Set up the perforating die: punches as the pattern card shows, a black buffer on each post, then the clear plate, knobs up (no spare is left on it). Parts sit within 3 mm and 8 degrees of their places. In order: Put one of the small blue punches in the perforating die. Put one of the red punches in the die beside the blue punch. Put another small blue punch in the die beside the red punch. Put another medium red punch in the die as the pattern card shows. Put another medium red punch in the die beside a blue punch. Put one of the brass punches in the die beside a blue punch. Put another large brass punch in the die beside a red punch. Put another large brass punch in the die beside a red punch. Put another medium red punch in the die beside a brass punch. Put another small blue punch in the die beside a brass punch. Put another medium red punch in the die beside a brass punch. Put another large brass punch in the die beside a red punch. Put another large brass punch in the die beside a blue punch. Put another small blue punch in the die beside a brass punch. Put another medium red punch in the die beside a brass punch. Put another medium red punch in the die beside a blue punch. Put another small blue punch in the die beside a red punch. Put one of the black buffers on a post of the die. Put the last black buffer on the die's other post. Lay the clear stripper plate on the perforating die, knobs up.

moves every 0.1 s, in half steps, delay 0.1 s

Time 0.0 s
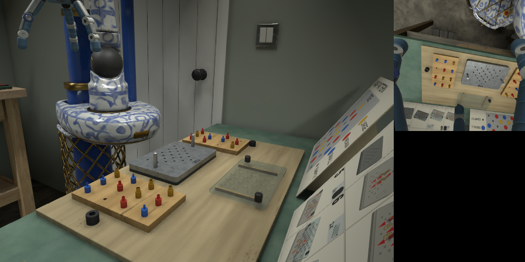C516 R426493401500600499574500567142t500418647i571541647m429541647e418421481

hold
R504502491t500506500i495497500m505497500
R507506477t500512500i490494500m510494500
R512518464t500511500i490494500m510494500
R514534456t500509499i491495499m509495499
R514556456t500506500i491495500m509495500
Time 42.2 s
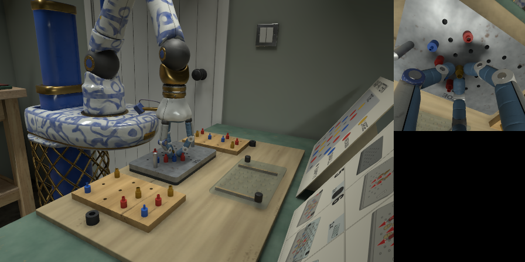C516 R487558411500600500549500587015t500484647i514508647m487508647e454431450

R456458460t500498500i502501500
R438472445m499501500
R431488437
R426496433
R428502434
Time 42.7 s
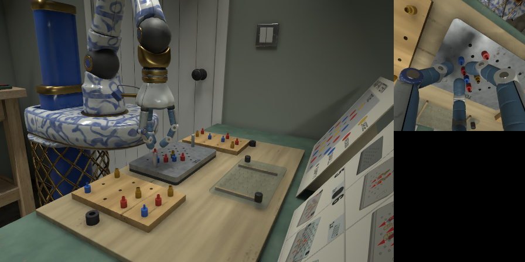C516 R474549400500600500549499587020t500482647i516509647m485509647e445428449

R431514437
R440524445
R461528463
R480530481
R491520494
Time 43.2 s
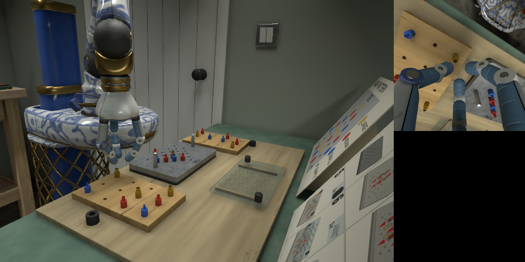C516 R457554385500600501549499587020t500482647i516509647m484509647e443432438

Re509504499
hold
hold
R501510498
R500520500t500503500i497499500m503498500
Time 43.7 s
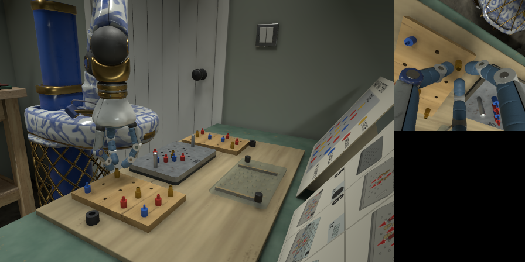C516 R456556384500600500549500587020t500482647i516509647m484509647e445433437

R500522500t500505500i496498500m505497500
R500518500t500505500i496498500
R500510500t500505500i495497500m505497500
R500504500t500505500i495497500m505497500
Rt500501500i499500500m503498500
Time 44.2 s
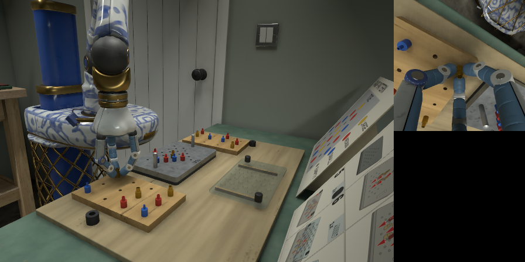C516 R456561384500600500549500587010t500487647i512507647m489506647e446435434

R499498502t500504497i495497496m506497496
R500484500t500508495i489494493m511494493
R501466503t500510495i488493493m512493492
R512454518t500508496i490494494m509495494
R528450537i491494495
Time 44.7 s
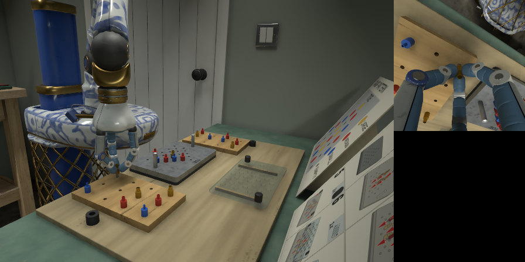C516 R456557384500600500549500587007t500488646i511506646m491505647e445433436

R541464558i490494494m510495494
R552482569t500509496i489493494m511494494
R554494574t500510495i487492492m513493492
R555498576
R554504574
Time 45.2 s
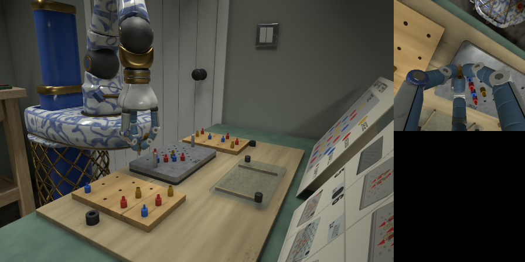C516 R468550399500600499549500587007t500489646i511506646m491505646e443427449

R550510568
R536520549
R522528531
R510524513
R503514503
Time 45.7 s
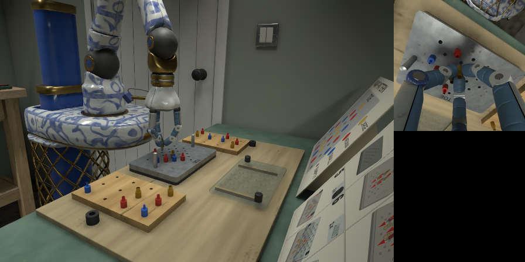C516 R479554415500600500549500587007t500489646i510506646m491505646e447427454

hold
R500502500
hold
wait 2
R498500499
R499504497
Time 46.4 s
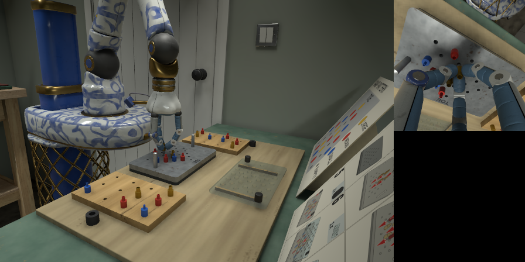C516 R479556415500600500549500587007t500489646i510506646m491505646e448428453

R499508497
R500510500
R500510500
R500510500
R500512500t500509495i488493493m512494493
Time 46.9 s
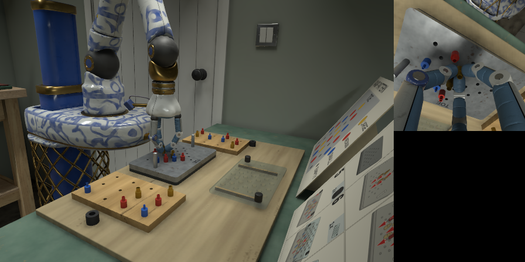C516 R479558415500600500549500587007t500489646i510506646m491505646e449429452

R500508500t500504498i495497497m505497497
Rt500499500i501500500m499500500
Rt500499500i501500500
Rt500498500i501501500m499501500
Rt500498500i502501500m498501500
Rt500498500
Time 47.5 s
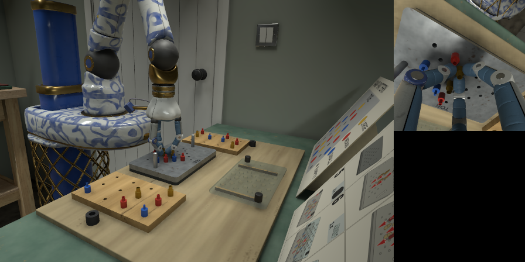C516 R479560415500600500549500587012t500486646i512507646m489506646e451430451

hold
Rt500499500m499501500
Rm499501500
Rt500499500
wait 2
R500482500
R502464494t500498500i502501500m497501500
R506458470
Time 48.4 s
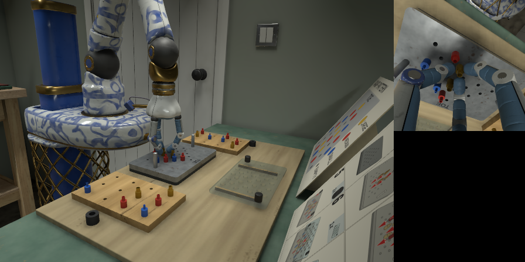C516 R479557415500600500549500587015t500484646i514508646m487508647e450429451

R512464440t500498500m498501500e503504493
R515478420
R517490410
R517498405
R517500405
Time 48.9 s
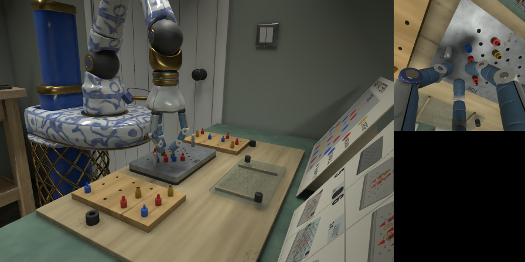C516 R483550396500600501549499587020t500482646i515509647m484509647e451431447

R518502404
R519504406
R518510414
R515516422
R509524445
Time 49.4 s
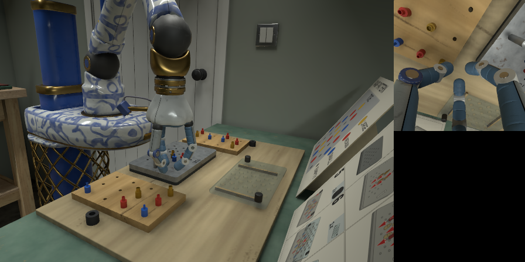C516 R488552371500600501549499587020t500482646i515509647m484509647e458442432

R506526470
R503516488
hold
hold
hold
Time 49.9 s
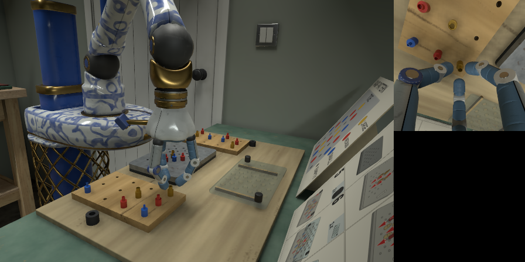C516 R489556365500600500549500587020t500482646i515509647m484509647e460448426

R502512501
R501522503t500502500i498499500m502499500
R501524503t500505500i496498500m504498500
R499520502m504498500
R500512500t500505500i496497500m504498500
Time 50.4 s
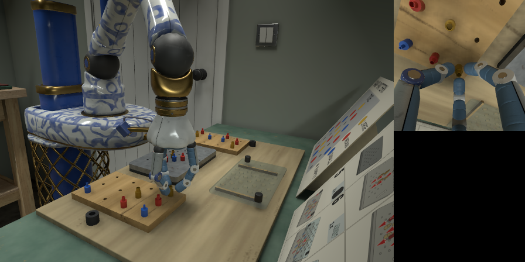C516 R489560366500600500549500587015t500485646i513508647m486508647e461449425

Rt500505500i496497500m504498500
Rt500505500i496497500m505497500
R500496500t500502499i497499498m503498498
R500480500t500506496i492496495m508495495e502492512
R500462504t500510494i487493491m513493491
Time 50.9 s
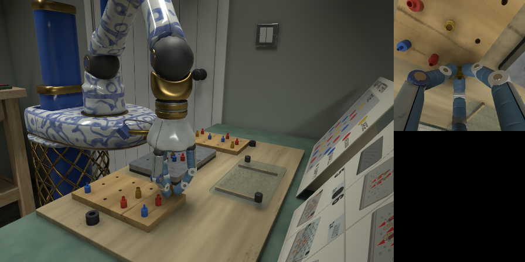C516 R489561366500600500549500587009t500488647i511506647m489506647e461449424

R508450529t500511494i486492491m514492491
R513450557t500510495i487492492
R517466580m513493492
R521482593
R522494600i487493493
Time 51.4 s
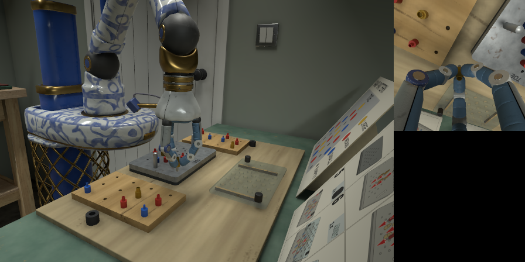C516 R492550379500600499549500587007t500489646i510505646m490506646e459441435

R521498602
R522502600
R521508593
R515520569
R509530542
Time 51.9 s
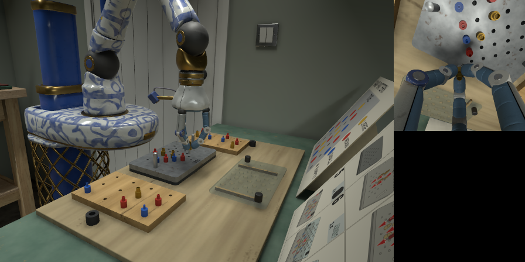C516 R498551405500600500549500587007t500489646i510506646m490506646e457433449

R505526519
R501516507
hold
hold
hold
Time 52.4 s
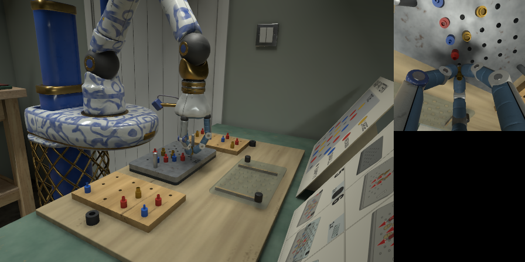C516 R498556409500600500549500587007t500489646i510505646m490506646e459434449

hold
R501504498i487493492m512492492e509502506
R501508498e512504503
R500510500e507504499
R500510500
R500512500
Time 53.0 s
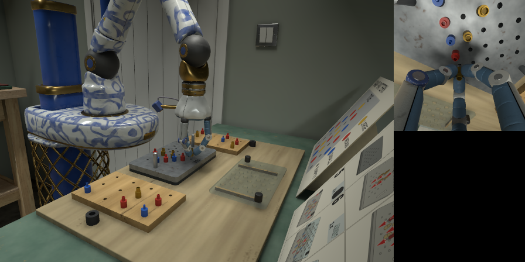C516 R499557409500600500549500587007t500489646i510505646m490506646e461435450

R500512500
R500510500t500509495i489494493m511493493
R500506500t500504498i495497497m505497497
Rt500499500i501500500m499500500
Rt500499500i501500500
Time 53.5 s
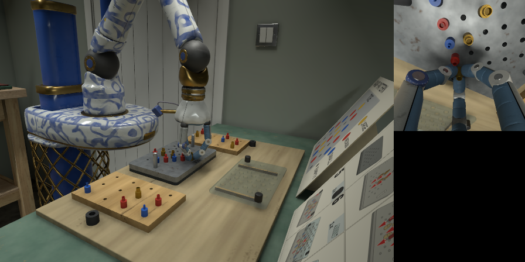C516 R499560409500600500549500587007t500489646i510506646m490506646e462436449

Rt500498500i501501500m499501500
Rt500498500i501501500m498501500
Ri501501500
hold
hold
Rt500499500i501501500
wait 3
R500482500m499501500
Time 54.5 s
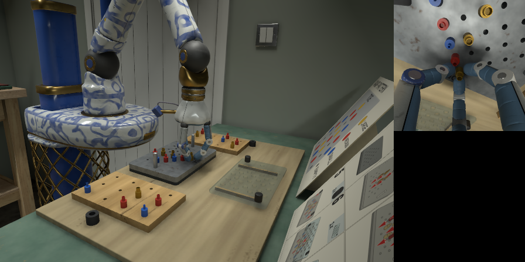C516 R499560409500600500549500587015t500485646i513508646m487507646e462436448

R499464493t500497500i503501500m497502500
R490462466
R481472434i502501500
R476484415
R473492407
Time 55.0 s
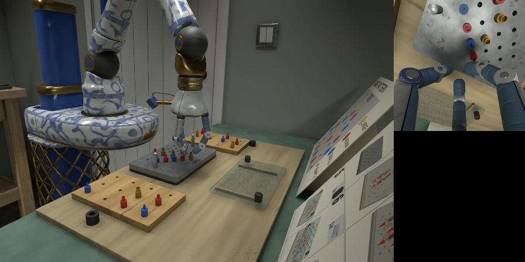C516 R496552399500600500549500587020t500482646i516509646m484509646e459435447

R472498404
R473500403
R474502405
R473502407e505534450
R475506412
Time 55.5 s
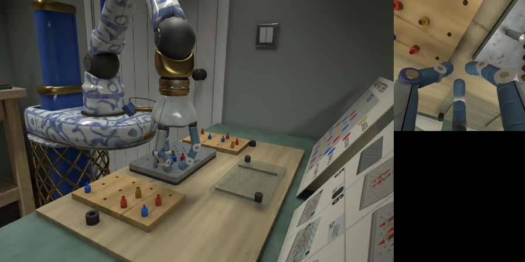C516 R489552373500600501549499587021t500482646i516509646m484509646e459441433

R477510417
R484516439
R489520463
R495514485
hold
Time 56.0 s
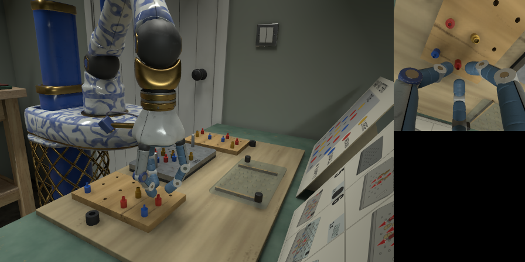C516 R484556357500600501549499587021t500482646i516509646m484509646e459450421

hold
hold
R500510500
R500520500t500502500i498499500m502499500
R502524501t500505500i496498500m504498500
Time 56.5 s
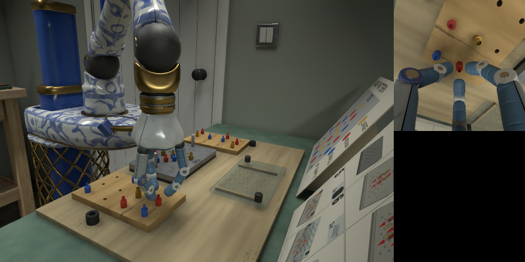C516 R484558357500600500549500587021t500482646i516509646m484509646e459451421

R502520501
R501512503t500505500i496498500m504498500
R499504502t500505500i496498500m504497500
Rt500505500i496498500m504497500
R500496500t500501499i499499499m501499499
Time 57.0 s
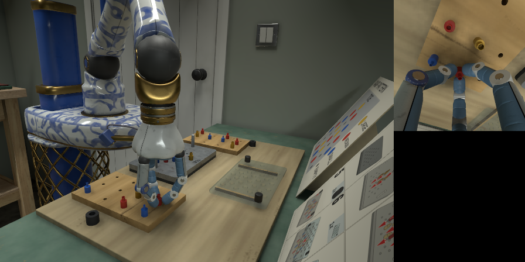C516 R484561357500600500549500587010t500488647i511507647m488507647e460453419

R502478501t500504497i494496496m506497496
R502456505t500508495i489493493m511494493
R500442532t500511495i487492492m514492492
R500444565t500510495
R500460591
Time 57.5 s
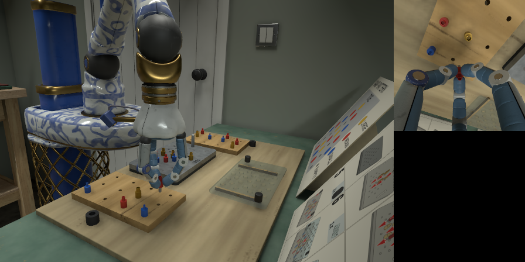C516 R484552361500600500549500587007t500489646i510505646m490506646e458448424

R501482604m512493493
R500494610
R499498614e485460568
R501500615
R502500613
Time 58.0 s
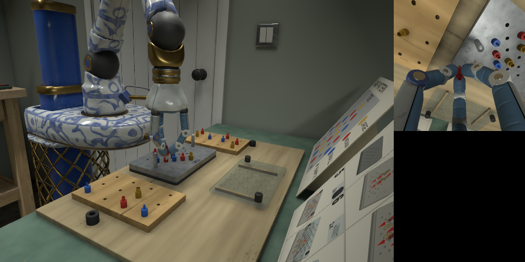C516 R484548390501600499549500587007t500489646i510505646m490506646e453434442

R500506610
R501512604
R501526576
R499536545
R499532519
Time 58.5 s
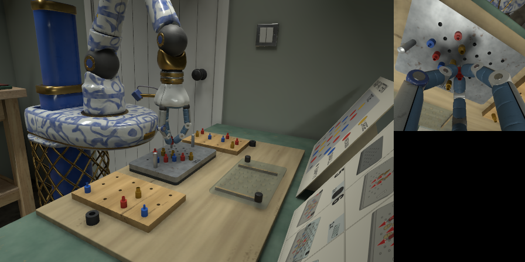C516 R485552415500600500549500587007t500489646i510505646m490506646e448428455

R500518506
hold
hold
hold
R500502500
R500506500
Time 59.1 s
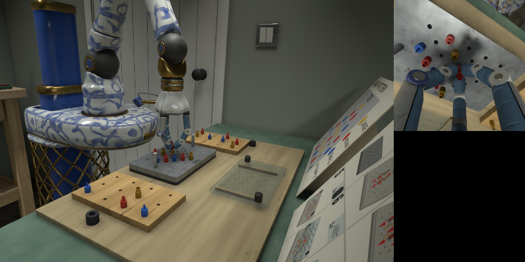C516 R485556417500600500549500587007t500489646i510505646m490506646e451429454

R499508497i487494493m512492493
R499508497
R500510500
R500512500
R500512500
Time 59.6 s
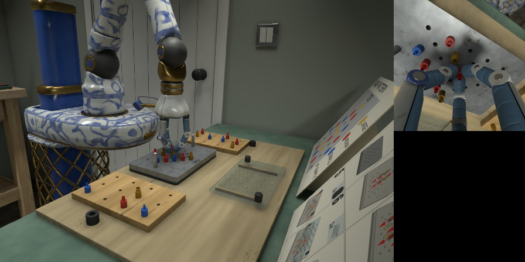C516 R484558417500600500549500587007t500489646i510506646m490506646e452430452

R500508500t500506497i492496496m508495496
R500504500t500502499i498499499m502499499
Rt500499500i501500500m499500500
Rt500499500i501501500m499501500
Rt500498500i502501500m498501500
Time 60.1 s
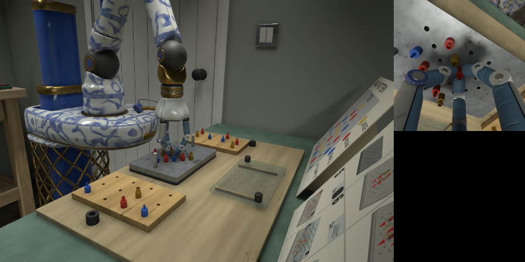C516 R484560417500600500549500587010t500488646i511506646m488507647e453431451

hold
Rt500498500
hold
Ri501501500
Rt500499500
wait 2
R500480500
R502460505t500497500i503501500m497502500
R517452526
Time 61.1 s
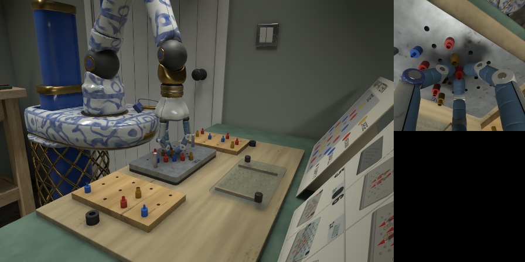C516 R485558417500600500549500587015t500484646i513508646m487507647e452430452

R536456549i502501500
R547470569
R554486580
R557496584
R557500584500500500500
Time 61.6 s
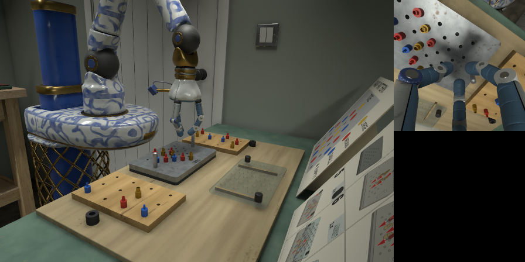C516 R494549431500600500549500587021t500482646i516509646m484509647e448427461

R555500583
R557504584e528510533
R554512578
R547522571
R531528547
